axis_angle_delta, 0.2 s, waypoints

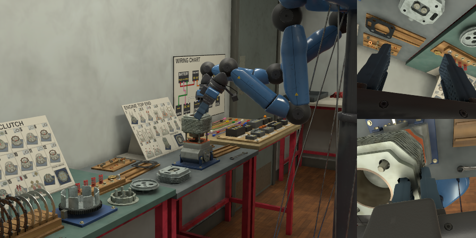R 583 135 1003, 0 14 -99, 26 -96 -13, 15. L 362 391 1063, 44 27 -86, -58 81 -5, 68. Base. Camera -901 1708 1349, 72 -68 -17, -69 -73 0

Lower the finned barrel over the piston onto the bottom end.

right position: 0.0 -0.1 -0.4; rotation: 0.99 0.08 -0.13 1.3; gripper: 0.3
left position: 0.0 0.0 0.1; rotation: -0.38 0.18 -0.91 0.8
base: 0.0 0.0 0.0
